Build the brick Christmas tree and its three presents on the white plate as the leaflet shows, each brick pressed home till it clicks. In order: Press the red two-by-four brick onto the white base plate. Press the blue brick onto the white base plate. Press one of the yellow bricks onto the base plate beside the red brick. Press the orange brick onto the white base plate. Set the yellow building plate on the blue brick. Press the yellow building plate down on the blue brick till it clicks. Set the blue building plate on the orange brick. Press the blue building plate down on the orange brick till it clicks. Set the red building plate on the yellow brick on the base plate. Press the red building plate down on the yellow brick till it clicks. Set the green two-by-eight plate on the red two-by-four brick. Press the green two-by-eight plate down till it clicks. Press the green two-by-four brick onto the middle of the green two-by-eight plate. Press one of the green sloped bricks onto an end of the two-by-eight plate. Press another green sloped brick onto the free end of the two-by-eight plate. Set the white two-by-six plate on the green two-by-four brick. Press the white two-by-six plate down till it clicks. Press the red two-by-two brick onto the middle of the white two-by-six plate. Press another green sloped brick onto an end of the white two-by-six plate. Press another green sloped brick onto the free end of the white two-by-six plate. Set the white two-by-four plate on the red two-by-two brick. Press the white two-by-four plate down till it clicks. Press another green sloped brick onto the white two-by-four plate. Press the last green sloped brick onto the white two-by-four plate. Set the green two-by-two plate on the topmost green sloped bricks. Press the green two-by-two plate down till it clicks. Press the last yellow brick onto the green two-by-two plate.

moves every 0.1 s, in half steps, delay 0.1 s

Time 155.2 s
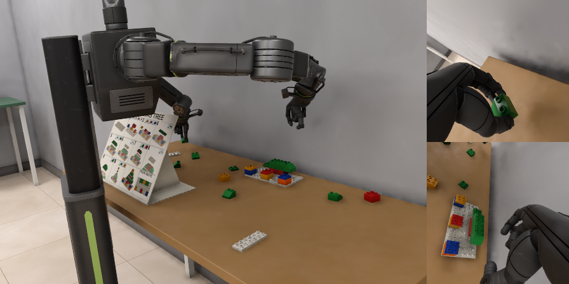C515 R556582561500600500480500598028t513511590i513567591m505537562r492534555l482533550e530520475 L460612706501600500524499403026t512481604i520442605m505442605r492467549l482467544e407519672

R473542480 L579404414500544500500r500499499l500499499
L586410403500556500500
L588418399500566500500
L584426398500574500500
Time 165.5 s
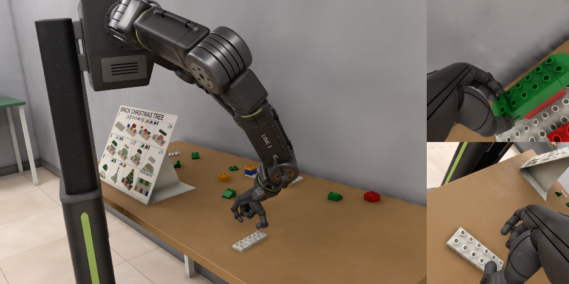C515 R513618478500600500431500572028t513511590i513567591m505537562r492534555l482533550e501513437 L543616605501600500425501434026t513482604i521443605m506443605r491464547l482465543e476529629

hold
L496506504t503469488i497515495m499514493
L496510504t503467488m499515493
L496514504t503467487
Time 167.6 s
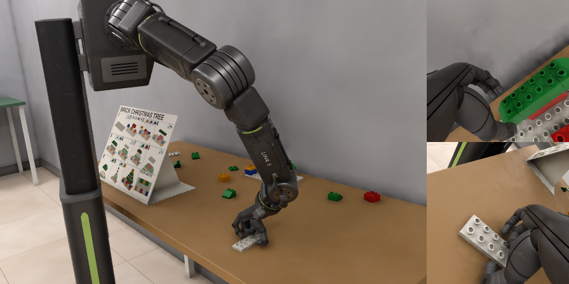C515 R513629478500600500432500573028t513512590i513568591m505537562r492534555l482533550e502521442 L543610605501600501424501435052t512493604i520429605m506429606r491466551l482466546e476525632

L476364502500552502500r500500502l500500503e477400592
L460346503500566502500r500500502l500500501e460384603
L444338515500570502500l500500501e438378609
Ri500500501 L434342527500564504500m500499500r500500502l500500501e420380605
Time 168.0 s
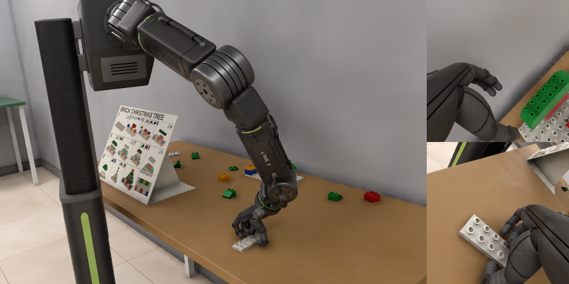C515 R513629478500600500432500573028t513512590i513568591m505537562r492534555l482533550e502521442 L538588606501600501408501460056t512496604i520426605m506427606r491466554l482467548e471510647

Rt500499501 L437364535500550502500e421396585
Re506504508 L449394537500534502500t500499500r500500502l501500501e429422563
Ri500500502 L468432528
hold
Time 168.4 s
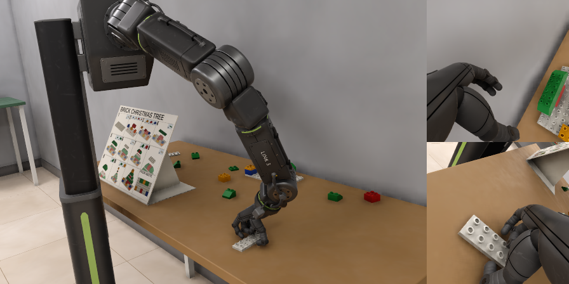C515 R513629478500600500432500573028t513511591i513567591m505537562r492534555l482533550e502521442 L530570611501600501402501482056t512495604i520426605m506426606r491466556l482467549e460496659

hold
hold
hold
hold
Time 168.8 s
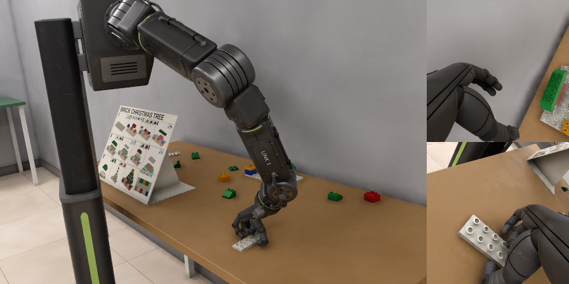C515 R513629478500600500432500573028t513511591i513567591m505537562r492534555l482533550e503521442 L529568612501600501401501483056t512495604i520426605m506426606r491466556l482467550e458495659

Rt499500500
Ri499501502
hold
L500500498
hold
Rt499500500
hold
Ri499502502
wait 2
R500506500t500505500i500495501
R500504500
Ri501495500
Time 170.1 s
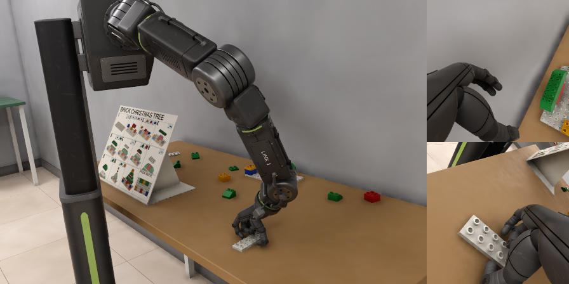C515 R513629478500600500432500573024t513514591i513565591m505537562r492534555l482533550e503521442 L529568612500600501401501483056t512495604i520426605m506426606r491466556l482467550e459495659

Rt501503500i501495500
Ri501495500
Ri500496501
Rt500496500i500496501
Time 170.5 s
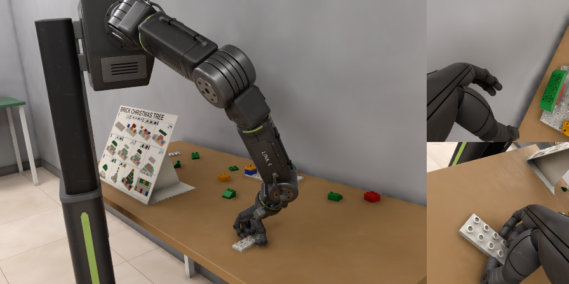C515 R513629478500600500432500573019t513517590i514560591m505537562r492534555l482533550e503521442 L529568612500600501401501483056t512495604i520426605m506426606r491466556l482467550e459495659

Ri500496501
Ri501496501
Ri501496501
Ri501496501
Rt500501500i500499500
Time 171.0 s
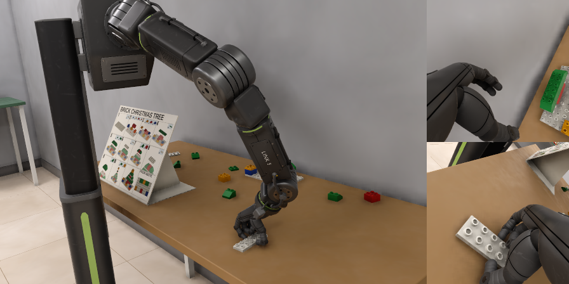C515 R513629478500600500432500573020t513513590i515555591m505537562r492534555l482533550e503521442 L529568612500600501401501483056t512495604i520426605m506426606r491466556l482467550e459495659

Rt500507499i500495498m500500498r500500498l500500499
R498502498t501512498i501491496m500500497l500500498
R498494500t501511498i502490496r500500497
R496484500i502489495m500500497l501500498
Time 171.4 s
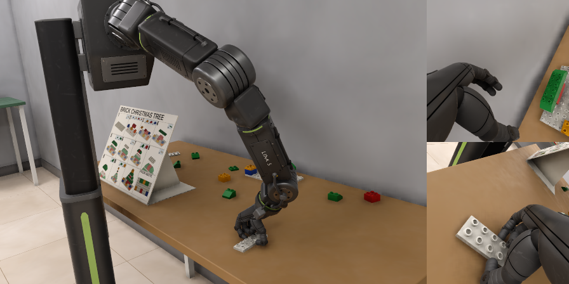C515 R513629478500600500432500573018t513516591i514556591m505537560r492534553l482533548e503521442 L529568612500600501401501483056t512495604i520426605m506426606r491466556l482467550e459495659

R496476500r500500498l501500498
R498468500m500500497r500500498
R498460500
R498454502i502488494m500500497r500500498l500500498
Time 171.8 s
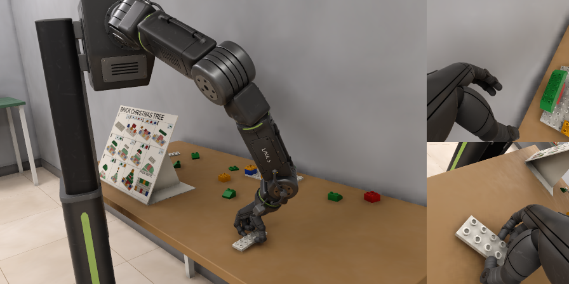C515 R513626477500600500432500573017t515517592i514556592m505537557r492534551l483533546e502518440 L530568612500600501401501483056t512495604i520426605m506426606r491466556l482467550e458495659

R498462500
hold
Rt499509495m500500498r499501498l500501498
hold
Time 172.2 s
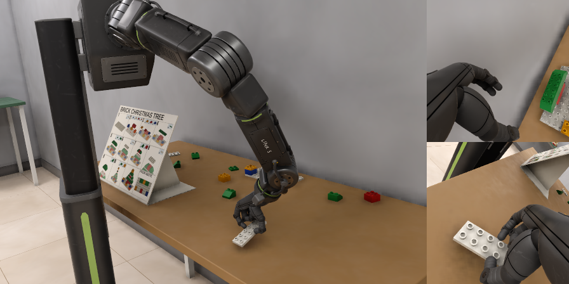C515 R513621478500600500432500573017t515517592i514556591m506537555r492533549l482533545e501515438 L529568612500600501401501483056t512495604i520426605m506426606r491466556l482467550e458495659

hold
R500476502500502500500 L474504512500512500500
R502452504500506500500 L448508525500524500500
R506434508500514500500m500501499r500501499l500501499 L421514539500546500500
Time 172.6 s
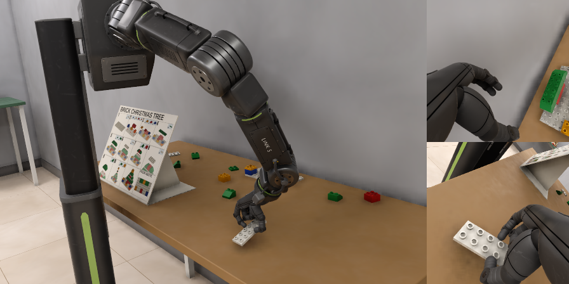C515 R513619478500600500432500573017t515517592i514556591m506537553r491534548l482534543e500513436 L528569612500600501401500485056t512495604i520426605m506426606r491466556l482467550e455495661

R510426512500518500500 L407518545500564500500
R516428516502524500500 L403520547498576502500
R520430520502526500500 L403520545498582502500e399478532
R526434524502528500500e488476486 L409520543498586502500e410482523
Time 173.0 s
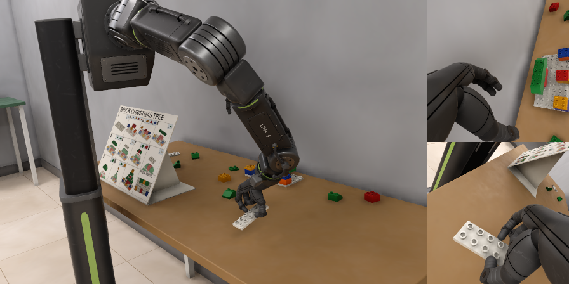C515 R515608479500600500440500580017t515517592i514556591m506538552r492535547l482535542e497507432 L515572619500600501402499518056t512495604i520426605m506426606r491466556l482467550e439493668

R530436528500528502500e490474488 L415520541498586500500e426484513
R531440534500530500500e496474492 L423520541498582498500e436498513
R531444536500530500500e496480494 L429518539498580498500e438518507
R531450540502532500500t498509495i502488495r500501500 L429520537498580498500e444528505
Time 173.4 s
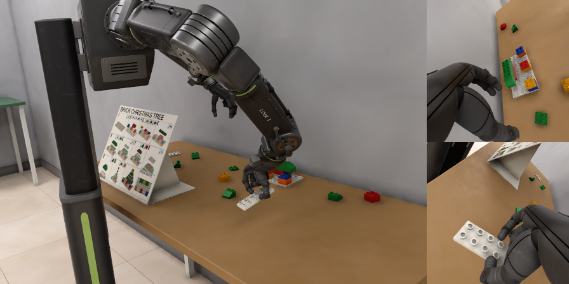C515 R520598484500600500452500588017t515517592i514556591m506538552r492535547l482535542e495502430 L501575625499600501420498560056t512495604i520426605m506426606r491466556l482467550e427492670

R533452543502532500500 L427520535498584498500e456534501
R535452547502534500500 L423524535496586500500e468524502
R535454551500536500500 L421526535496588500500
R533456553500536500500 L421532537498588500500
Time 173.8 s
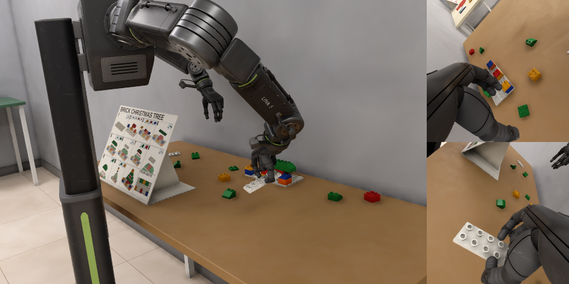C515 R525591491500600500469500595017t513518592i514557592m506538552r492536547l482535542e495501430 L490579631500600502453499588056t512495604i520426605m506426606r491466556l482467550e421496670

R533458557500538500500 L419538537498588500500
R531458558502538500500 L421550537500586502500
R529460560502538500500 L421562537500584502500
R525462560502536500500 L436572529500570502500
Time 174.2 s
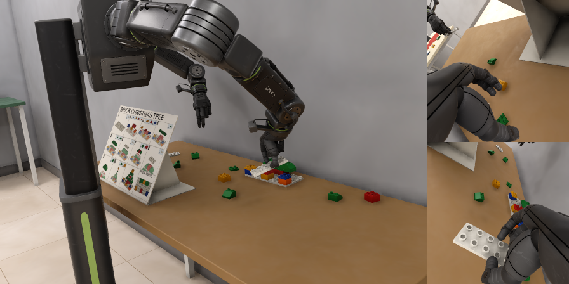C515 R531585499500600500488500599017t513518592i514557592m506538552r492536547l482535542e497500431 L478585637501600501497499600056t512495604i520426605m506426606r491466556l482467550e421499670

R525462562502536498500 L452576521500550502500e538524495
R521464564502536498500 L470560512500530502500
R521464566502534500500 L482536506
R517466566502534500500
